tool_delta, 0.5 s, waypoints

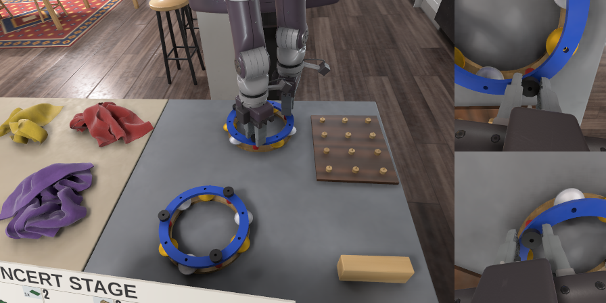R 22 540 579, 0 100 1, -57 0 82, 33. L 126 542 696, 0 100 0, 34 0 94, 23. Base. Camera 592, -7 71 70, 99 10 0

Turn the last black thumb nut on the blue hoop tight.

R515483500500500500500 L495478500500500500490 B476500500
